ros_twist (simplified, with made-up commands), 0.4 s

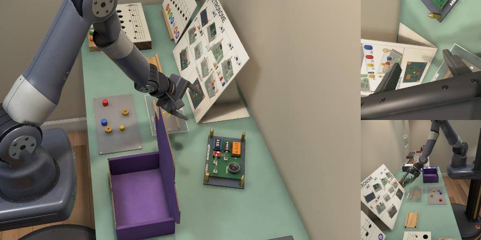R 552 234 110, 65 17 -74, -56 -54 -63, 84. Base. Camera 290 -728 1054, 16 68 -71, 98 -21 3

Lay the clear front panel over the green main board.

twist: {linear: {x: -0.167, y: 0.163, z: -0.030}, angular: {x: 0.31, y: -0.21, z: -0.39}}
gripper: {position: 0.084}
cmd_vel: {linear: {x: 0.000, y: 0.000}, angular: {z: 0.000}}
